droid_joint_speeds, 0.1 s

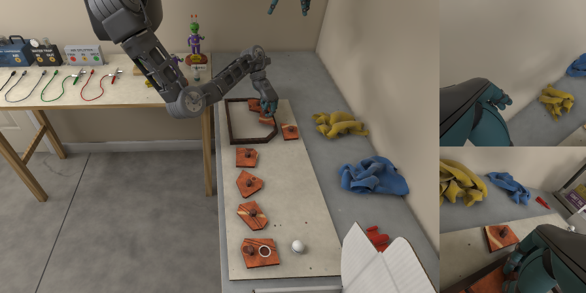R joints 29 15 -57 93 -5 -109 99, 497 -107 62, -1 -4 -100, 60 -80 2, 9, tips 15 33 124, 23 56 125, 7 59 125, -10 43 56. L joints 89 23 -74 105 57 -97 75, 533 3 412, 0 0 -100, -100 0 0, 96, tips 15 12 123, 21 -106 124, 4 -106 125, -13 -107 122. Torso joints 595. Base. Camera 362 -1014 762, -4 71 -71, 100 6 0

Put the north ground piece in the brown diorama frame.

[-0.01, 0.00, 0.00, -0.02, 0.00, 0.03, 0.00, 1.00, 0.000, 0.000, 0.000, 0.000, 0.000, 0.000, 0.000, 0.000, 0.000, 0.000, 0.000, 0.000, 0.00, 0.00, 0.00, 0.00, 0.00, 0.00, 0.00, 0.00, 0.000, 0.000, 0.000, 0.000, 0.000, 0.000, 0.000, 0.000, 0.000, 0.000, 0.000, 0.000, 0.000, 0.000, 0.000, 0.00]
